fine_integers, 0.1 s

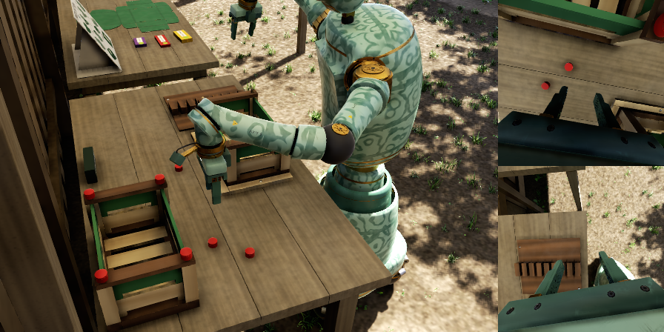R 411 -345 230, 12 -24 -96, -90 -43 -1, 66. L 553 464 131, -1 -1 -100, 23 -97 0, 50. Base. Camera 554 1379 869, -8 -81 -59, -100 10 0
41069,-34508,22987,25228,-15898,3535,6581,55346,46376,13095,31167,3576,-149,4968,0,0,0

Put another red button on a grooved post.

41067,-34498,22987,25237,-15867,3542,6581,56251,49631,9689,31211,3790,-1,4968,-14,21,4
